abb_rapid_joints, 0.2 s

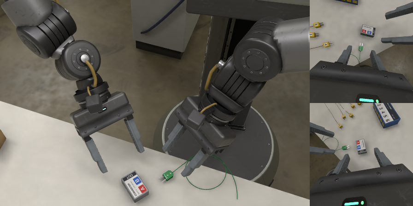R joints -56 132 14 130 8 -21 97, 495 -257 63, 52 48 -70, 67 -74 0, 74. L joints 106 -9 -114 105 -46 -23 -26, 479 -142 64, 39 -42 -82, -73 -68 0, 56. Torso joints 692. Camera 812 -133 695, -59 -10 -80, -18 98 0
T_ROB_R: MoveAbsJ [-55.7,132.1,14.0,130.5,7.7,-20.8,97.2], vmax, fine, tool0;
T_ROB_R: g_MoveTo 74.3;
T_ROB_L: MoveAbsJ [105.8,-8.9,-113.9,104.9,-45.7,-23.4,-25.9], vmax, fine, tool0;
T_ROB_L: g_MoveTo 55.7;
Set_torso [692.3];

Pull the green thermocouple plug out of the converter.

T_ROB_R: MoveAbsJ [-45.7,127.6,8.4,134.7,4.3,-17.8,96.6], vmax, fine, tool0;
T_ROB_R: g_MoveTo 110.0;
T_ROB_L: MoveAbsJ [110.6,-7.0,-110.6,110.2,-49.3,-21.0,-21.4], vmax, fine, tool0;
T_ROB_L: g_MoveTo 95.7;
